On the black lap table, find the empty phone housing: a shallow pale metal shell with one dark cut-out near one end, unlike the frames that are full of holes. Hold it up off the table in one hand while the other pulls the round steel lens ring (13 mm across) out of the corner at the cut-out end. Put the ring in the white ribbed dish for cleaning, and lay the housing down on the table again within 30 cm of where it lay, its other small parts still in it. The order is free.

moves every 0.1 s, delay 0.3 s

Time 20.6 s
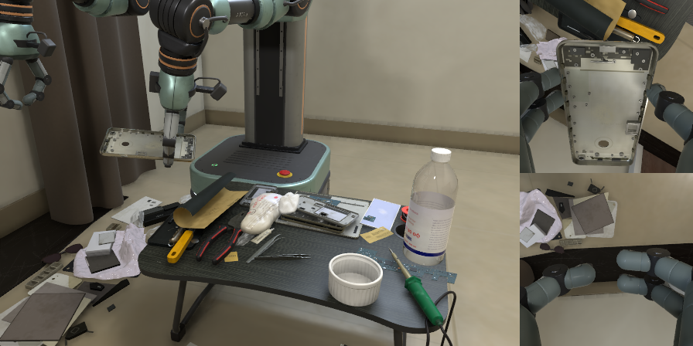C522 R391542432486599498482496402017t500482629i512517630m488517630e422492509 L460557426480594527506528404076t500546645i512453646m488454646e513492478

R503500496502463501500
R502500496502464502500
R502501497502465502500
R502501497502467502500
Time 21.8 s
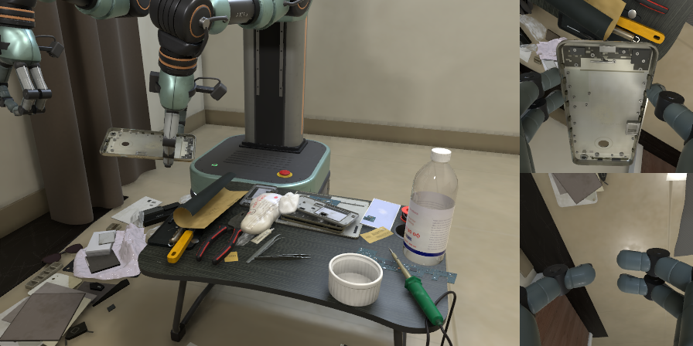C522 R393544427488599489589505455017t500482629i512517630m488517630e423493510 L460557426480594527506528404076t500546645i512453646m488454646e513492478

hold
R500499501
hold
hold
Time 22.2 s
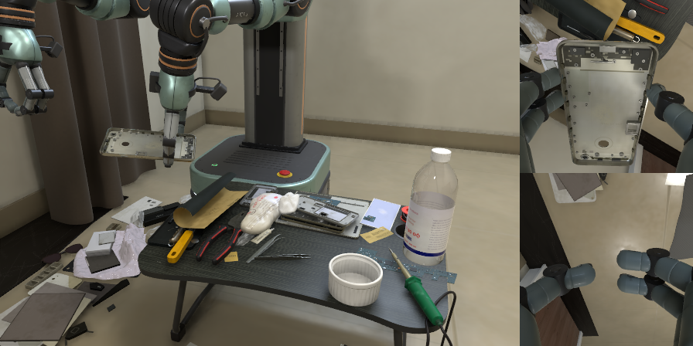C522 R393544427488599489590506456017t500482629i512517630m488517630e423494510 L460557426480594527506528404076t500546645i512453646m488454646e513492478

hold
L502498503500499500500
L503498503501498499500
hold
hold
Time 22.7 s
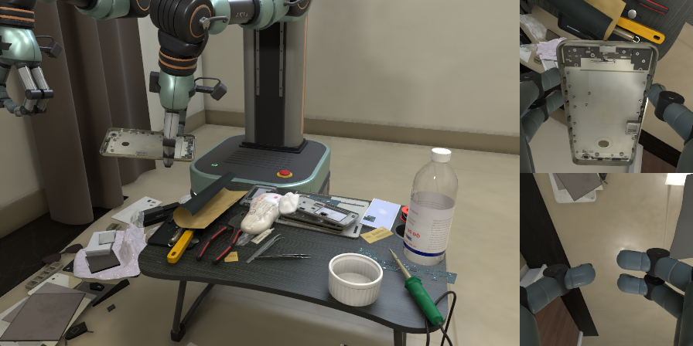C522 R393544427488599489589506456017t500482629i512517630m488517630e422494510 L460557426480594527506528404076t500546645i512453646m488454646e513493478

hold
hold
hold
hold
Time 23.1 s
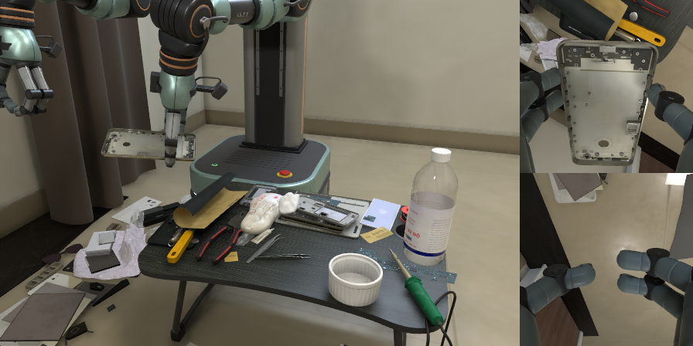C522 R393544427488599489589506456017t500482629i512517630m488517630e422494510 L460557426480594527508529405076t500546645i512453646m488454646e513492478

hold
hold
hold
hold
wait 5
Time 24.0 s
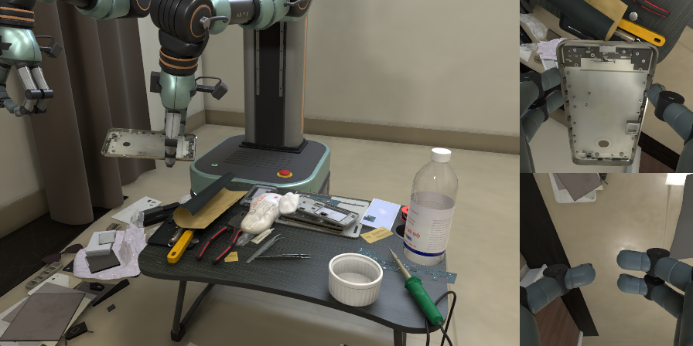C522 R393544427488599489589506456017t500482629i512517630m488517630e422494510 L460557426480594527508529405076t500546645i512453646m488454646e513492478

L499500499497503502500
L496501496494506505500
L495501494493508507500
L495502493493508507500
L495501491492508507500
L495501492492508506500
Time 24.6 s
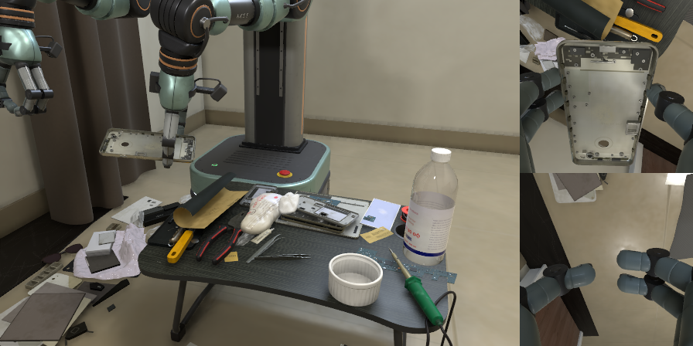C522 R393544427488599489589506456017t500482629i512517630m488517630e422494510 L459558424477595523500524403076t500546645i512453646m488454646e513495479

L495500492492507506500
L496500494493506505500
L497500495494505504500
L498499496496504503500
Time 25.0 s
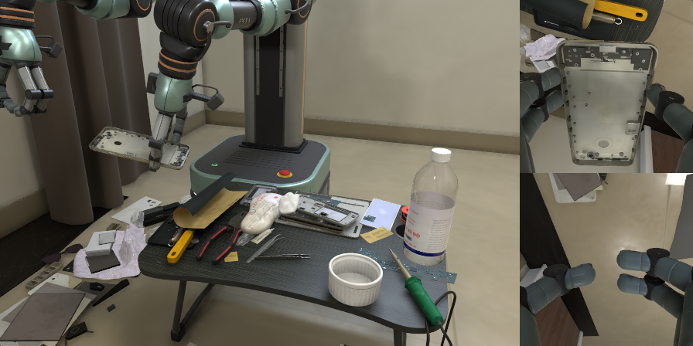C522 R393544427488599489589506456017t500482629i512517630m488517630e422494510 L456559420471594516487512402076t500546645i512453646m488454646e514496479

L499499499497502502500
L500499501499501501500
L501499502
hold
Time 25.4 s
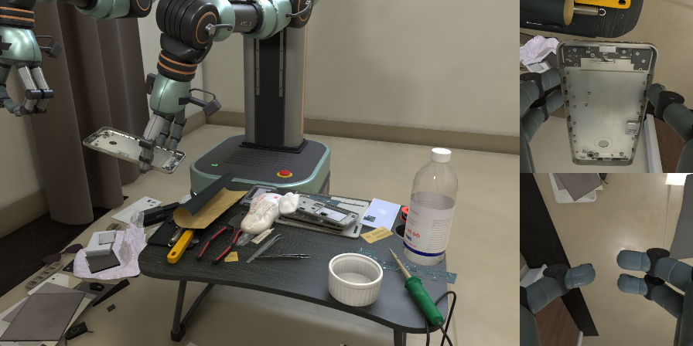C522 R393544427488599489589506456017t500482629i512517630m488517630e422494510 L455559417467594512481506402076t500546645i512453646m488454646e514498479

hold
hold
hold
hold
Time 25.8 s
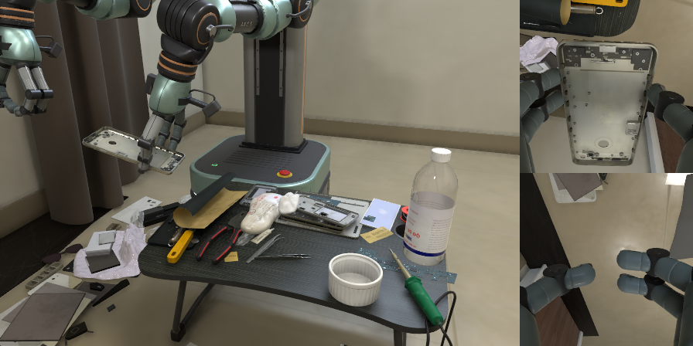C522 R393544427488599489589506456017t500482629i512517630m488517630e422494510 L455559417467594512480505402076t500546645i512453646m488454646e514498479

hold
hold
hold
hold
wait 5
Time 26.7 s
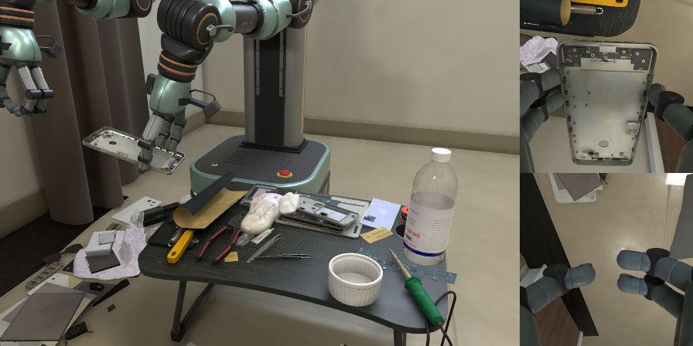C522 R393544427488599489589506456017t500482629i512517630m488517630e422494510 L455559417467594512481505402076t500546645i512453646m488454646e514498479

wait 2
L499499499497502501500
L498499498495504501500
L498499498495504501500
L498498498496503501500
L499498499497502501500
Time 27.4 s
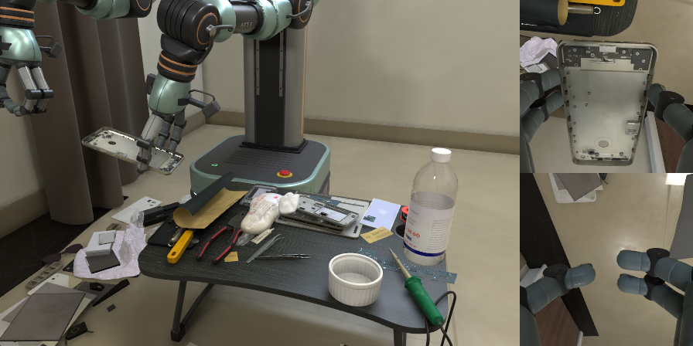C522 R393544427488599489589506456017t500482629i512517630m488517630e422494510 L454559417467594510478502403076t500546645i512453646m488454646e514498480

hold
hold
hold
hold
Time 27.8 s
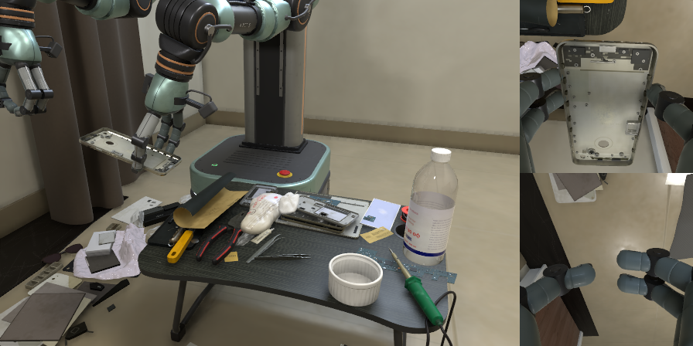C522 R393544427488599489589506456017t500482629i512517630m488517630e422494510 L453559416466594507475498403076t500546645i512453646m488454646e514499480

hold
hold
hold
hold
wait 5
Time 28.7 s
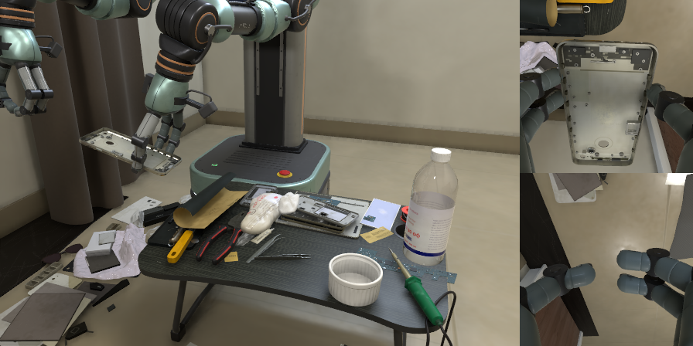C522 R393544427488599489589506456017t500482629i512517630m488517630e422494510 L453559416466594507475498403076t500546645i512453646m488454646e514499480

hold
hold
hold
hold
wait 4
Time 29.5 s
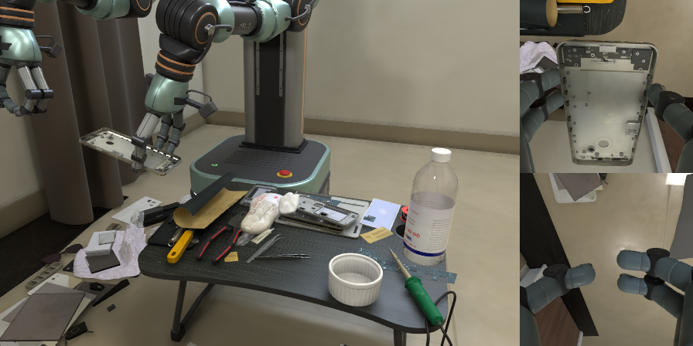C522 R393544427488599489589506456017t500482629i512517630m488517630e422494510 L453559416466594507475498403076t500546645i512453646m488454646e514499480

hold
hold
hold
hold
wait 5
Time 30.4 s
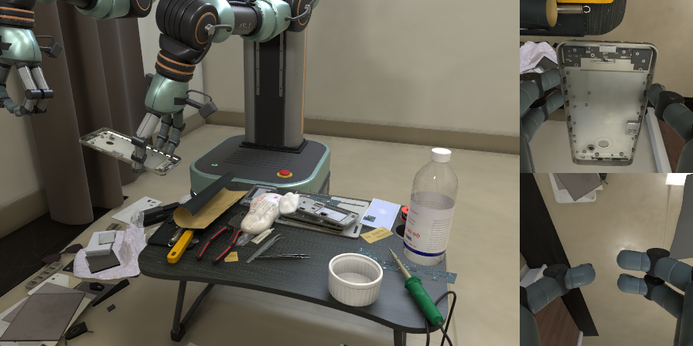C522 R393544427488599489589506456017t500482629i512517630m488517630e422494510 L453559416466594507475498403076t500546645i512453646m488454646e514499480

hold
hold
hold
hold
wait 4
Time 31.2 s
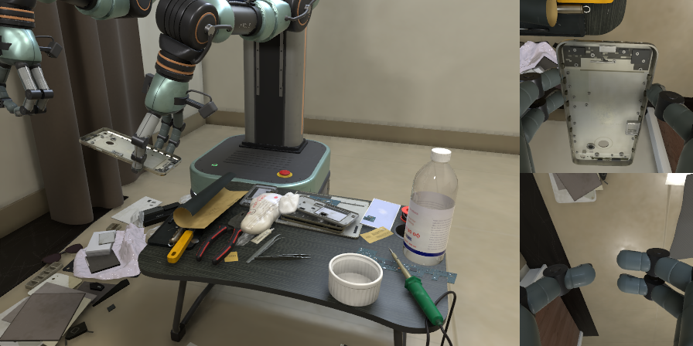C522 R393544427488599489589506456017t500482629i512517630m488517630e422494510 L453559416466594507475498403076t500546645i512453646m488454646e514499480

hold
hold
L500499500499500500500
L500499499498501501500
L500498500
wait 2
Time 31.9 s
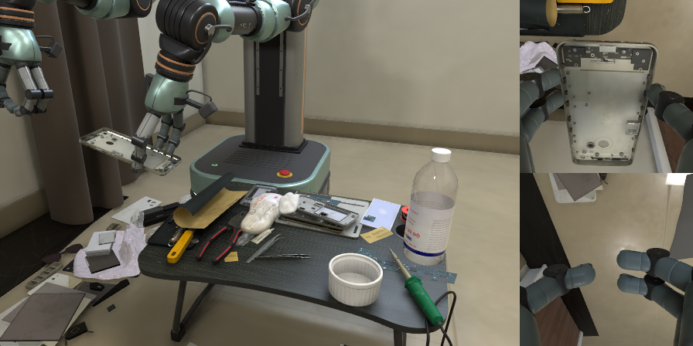C522 R393544427488599489589506456017t500482629i512517630m488517630e422494510 L453559415466594506474496403076t500546645i512453646m488454646e514499480

hold
hold
hold
hold
hold
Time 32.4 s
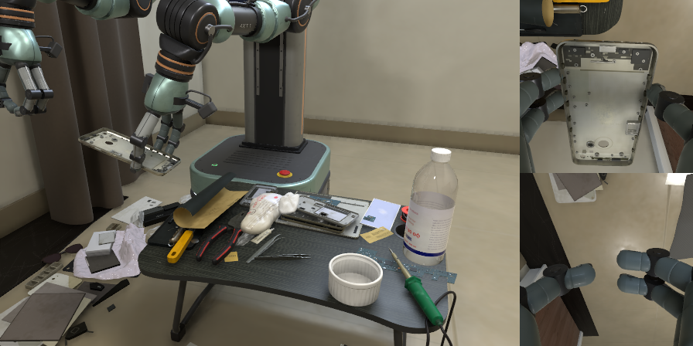C522 R393544427488599489589506456017t500482629i512517630m488517630e422494510 L453559415465594505474496404076t500546645i512453646m488454646e514500481

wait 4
L501499501499500500500
hold
hold
hold
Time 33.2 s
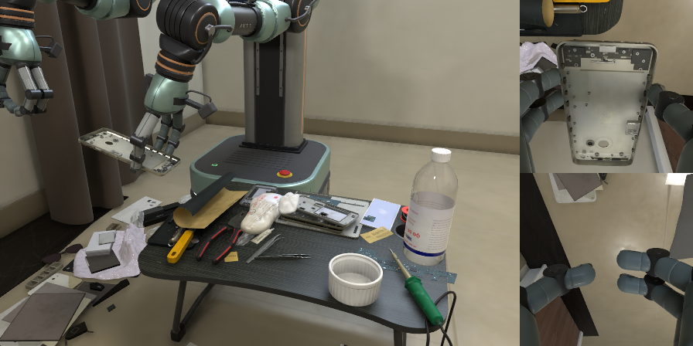C522 R393544427488599489589506456017t500482629i512517630m488517630e422494510 L453559415465594505474495404076t500546645i512453646m488454646e514500481

hold
hold
L500498501
hold
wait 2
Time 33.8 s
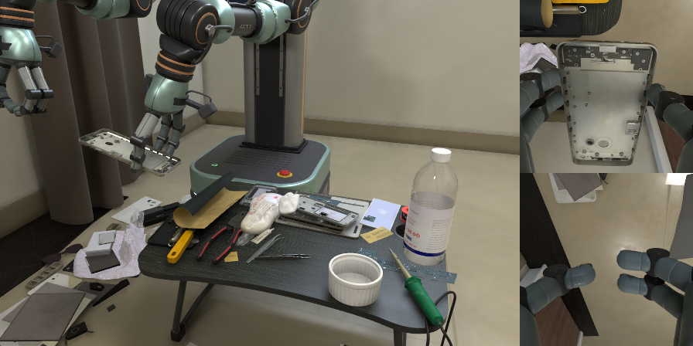C522 R393544427488599489589506456017t500482629i512517630m488517630e422494510 L453559415465594505474495404076t500546645i512453646m488454646e514500481

R512501500501499499500 L501498503500500496500
R524503499501497498500 L502497505499500492500
R535505498502495497500 L503495506498500489500
R539506498502494496500 L504496506498499488500
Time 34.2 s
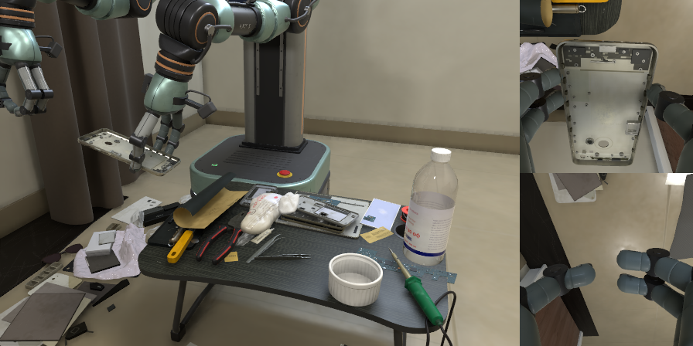C522 R393544427488599489589506456017t500482629i512517630m488517630e423494510 L453559415466594505474495404076t500546645i512453646m488454646e514499481

R541505497502494496500 L504495505498499488500
R541506499502494496500 L504494505497499489500
R541505500502493496500 L504493505497499490500
R541506501502493496500 L503494505498499491500
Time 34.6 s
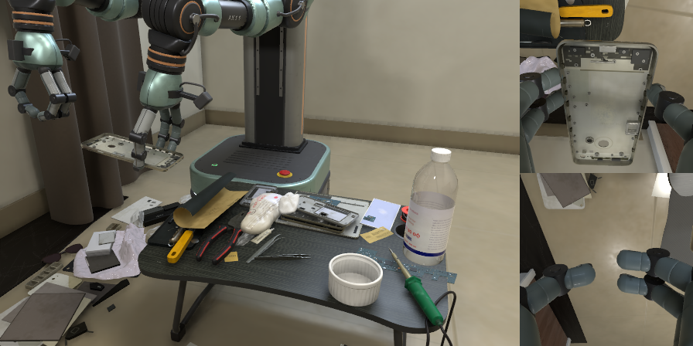C522 R410547425495599491593502463017t500482629i512517630m488517630e429494508 L454558417482598502474497403076t500546645i512453646m488454646e509495482

R538508501502494497500 L503494503498500493500
R534510502501496497500 L503495503498500494500
R528510503500497497500
R523510504500497497500 L502497502
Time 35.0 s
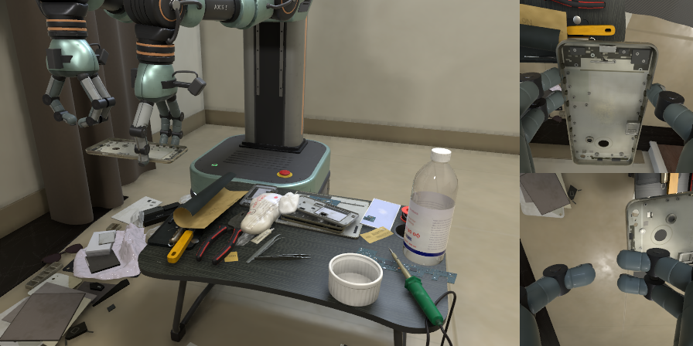C522 R425550425500600494596498471017t500482629i512517630m488517630e436493507 L456556418494600499475497403076t500546645i512453646m488454646e506491482

R518508503500497498500
R515507503
R508503502500499499500
R503500502
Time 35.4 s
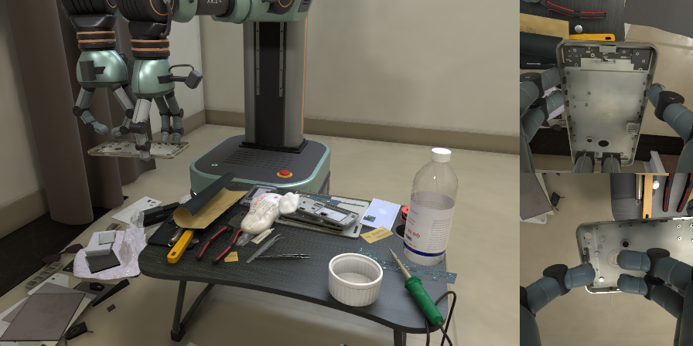C522 R437555425504600495597495476017t500482629i512517630m488517630e441496508 L456556418498600497475497403076t500546645i512453646m488454646e506491483

R500498502500500500500
hold
hold
R500499501
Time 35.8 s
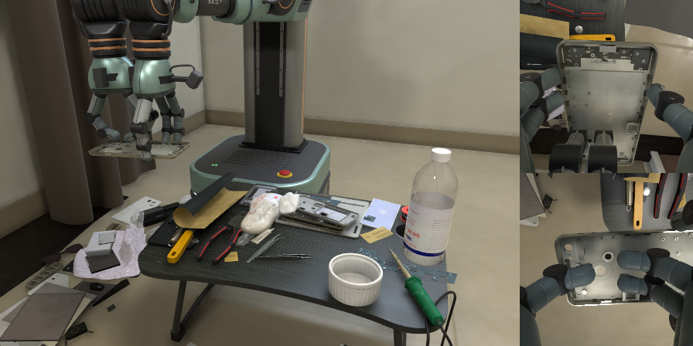C522 R439556425505600495597494477017t500482629i512517630m488517630e442497508 L456556418498600497475497403076t500546645i512453646m488454646e506491483

hold
R502498501 L501497503
R504499501 L502495505
R503501501
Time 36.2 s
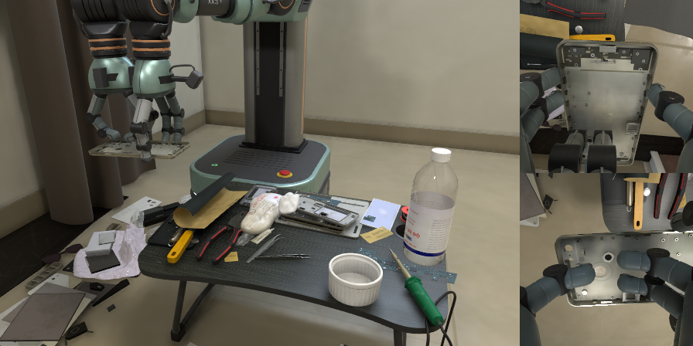C522 R439556425505600495597494477017t500482629i512517630m488517630e442496508 L456556418498600497475497403076t500546645i512453646m488454646e506491483

R501503501
R500503501
R501504501
R501504501
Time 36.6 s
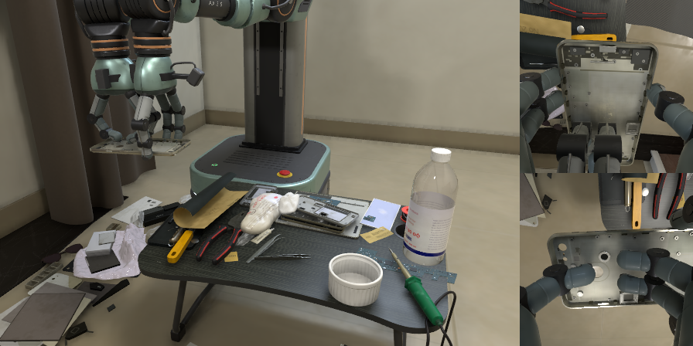C522 R440557425505600495597494477017t500482629i512517630m488517630e442496508 L457555419498600497475497403076t500546645i512453646m488454646e506494484

R500503502
hold
hold
hold
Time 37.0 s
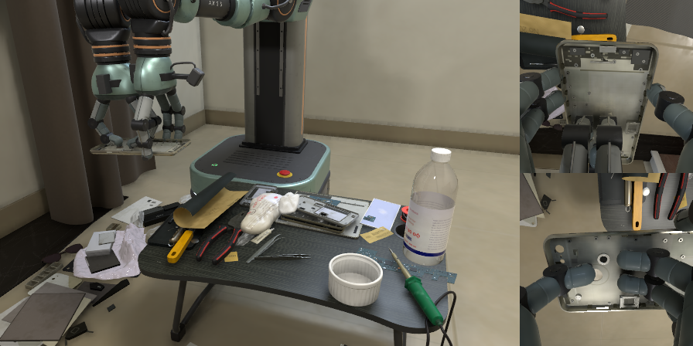C522 R440559425505600495597494477017t500482629i512517630m488517630e442495507 L457555419498600497475497403076t500546645i512453646m488454647e506494484

R501498503
R501498504i500501501
R501498504
hold
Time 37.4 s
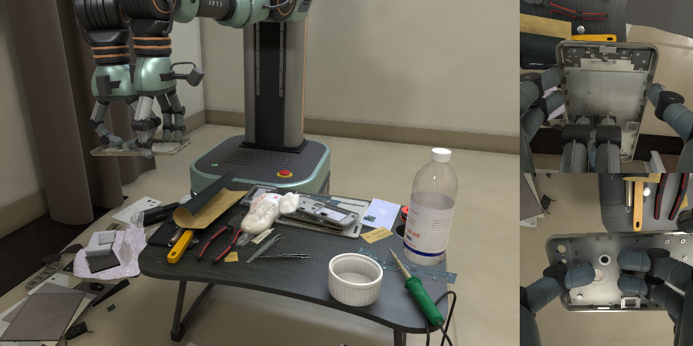C522 R440559425505600495597494477017t500482629i512517630m488517630e442496508 L457555419498600497475497403076t500546645i512453646m488454647e506494484

hold
hold
hold
hold
R501499501
